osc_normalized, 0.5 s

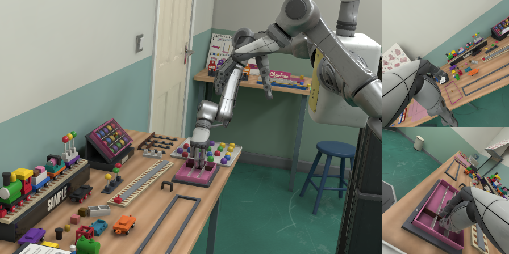R 508 -201 24, 1 8 -100, 12 99 8, 0, tips 17 43 134, 26 57 136, 7 58 135, -11 46 60. L 349 541 506, 0 0 -100, -100 0 0, 104, tips 9 10 133, 25 -112 135, 6 -113 135, -11 -113 131. Base. Camera 324 1904 802, 11 -95 -28, -99 -13 8

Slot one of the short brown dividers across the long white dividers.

[0.000, 0.000, 0.000, 0.000, 0.000, 0.000, 0.85, -0.009, -0.039, 0.006, 0.001, 0.054, 0.001, 0.001, 0.047, 0.001, 0.000, 0.002, 0.006, 0.000, 0.000, 0.000, 0.000, 0.000, 0.000, -1.00, 0.000, 0.000, 0.000, 0.000, 0.000, 0.000, 0.000, 0.000, 0.000, 0.000, 0.000, 0.000, 0.000, 0.000, 0.000]
